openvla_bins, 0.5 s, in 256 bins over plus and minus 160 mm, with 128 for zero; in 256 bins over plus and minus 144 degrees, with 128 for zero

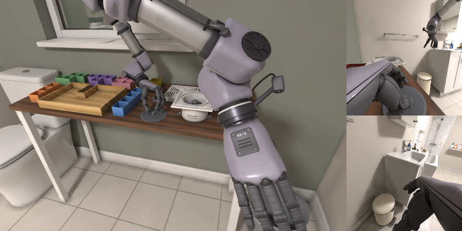R 180 133 338, 46 79 41, -11 51 -85, 96, tips 15 -12 123, 26 105 124, 5 106 125, -16 106 122, -40 102 103. L -86 -31 825, 5 98 -21, -91 13 41, 31, tips 15 -24 124, 23 -70 125, 5 -70 125, -11 -40 66, -27 -37 59. Base. Camera 427, -3 -86 -51

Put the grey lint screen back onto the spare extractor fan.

128 128 128 128 128 128 255 128 128 128 128 128 128 128 128 128 128 128 128 128 128 128 128 137 134 128 128 128 60 128 124 128 128 130 128 128 132 128 128 128 128 128 128 128 128 128 128
